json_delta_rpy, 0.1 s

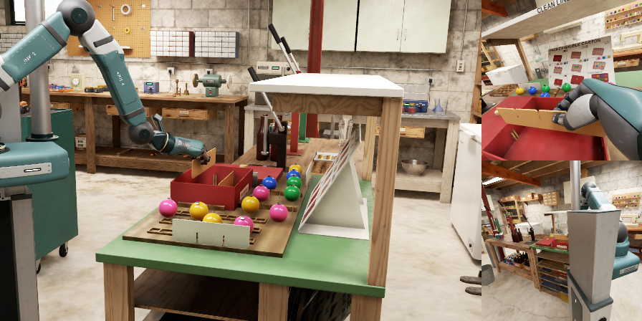R 62 628 990, -50 64 -58, 76 65 6, 0, tips 15 39 124, 21 52 125, 4 52 125. Base. Camera 1426 -110 1308, -82 54 -20, 54 84 3

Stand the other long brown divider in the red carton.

{"arm": {"position": {"x": -0.7, "y": 0.7, "z": -3.1}, "rotation": {"roll": 0.4, "pitch": 0.2, "yaw": 0.0}}}
